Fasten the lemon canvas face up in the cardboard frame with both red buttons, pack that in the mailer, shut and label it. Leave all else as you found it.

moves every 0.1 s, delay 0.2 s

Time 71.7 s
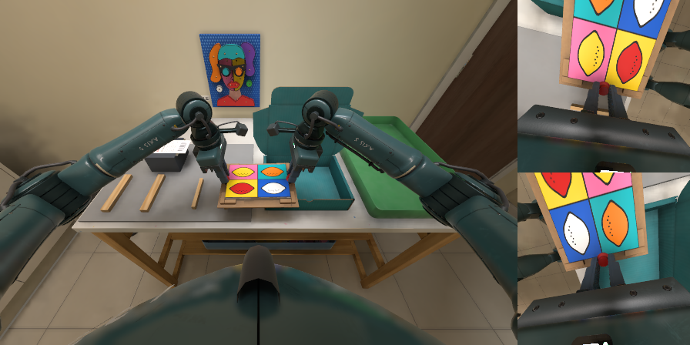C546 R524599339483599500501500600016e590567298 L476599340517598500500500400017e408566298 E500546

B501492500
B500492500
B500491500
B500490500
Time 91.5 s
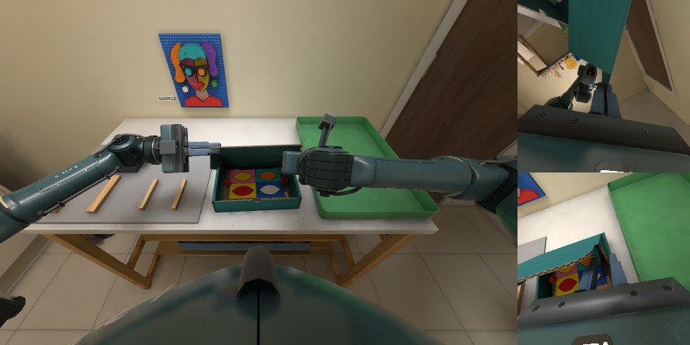C546 R528584342501564577600505495022e602555296 L477569338600500505497429571002e381568272 E500546

R509490489 L500503497514499501500
R515490491 L501505496521499501500
R521490500499497501500 L501506495526499501500
R524490512497493502500 L501508495528500501500
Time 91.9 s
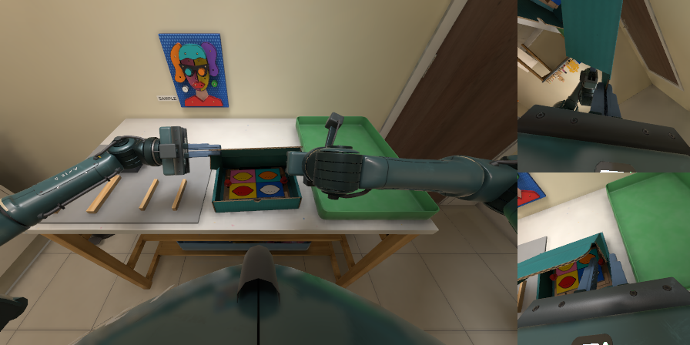C546 R530581338500564577600505495022e603554295 L477570337600500505497420560002e381568271 E500546

R522488525494487503500 L501509496529500502500
R515485533492481504540 L501511496529500502500
R502489535492478505540 L501512496529499501500
R489495533492476505540e498491503 L500512496529499501500
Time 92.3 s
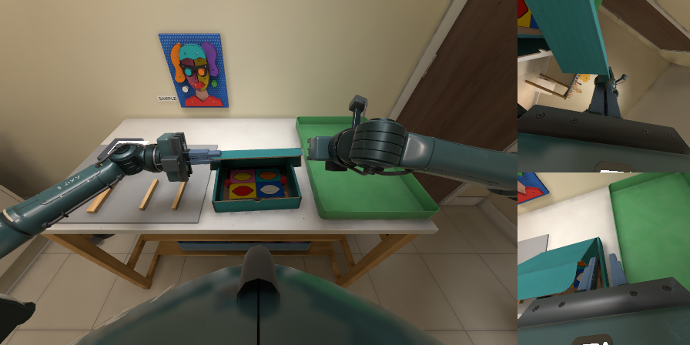C546 R539576345488568572599508509022e615549285 L477573335600500505499403524003e382573269 E500546

R479502530491475505540 L500513496529500501500
R474504528491475505540 L500514496529500501500
R470509525492476505540 L500516495529500501500
R467514521493478505540 L500517495527500501500
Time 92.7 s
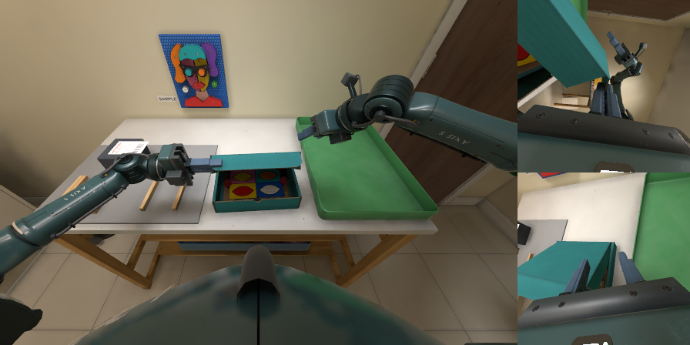C546 R534575359459574553589520541057e616546284 L477579333600500506501402483003e384578266 E500546

R462522515493480504537 L500520492520500501500
R459528510494482503500 L500522489512500500500
R457532508494483503500 L501523487503500500500
R457533508495484503500 L501524486496500499500
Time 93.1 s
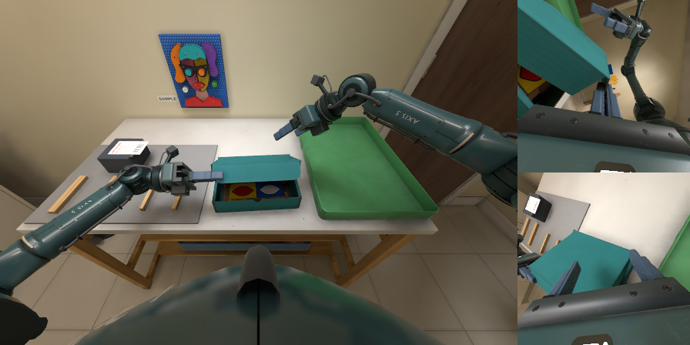C546 R519582367440574529570532563093e604549296 L477587329600500506503413452003e386583262 E500546

R458532508495484503500 L500525487492500499500
R460531507495484503500 L500525489491500499500
R467530505496487502500 L500520492493500499500
R476528502497491501500 L500513495495500499530
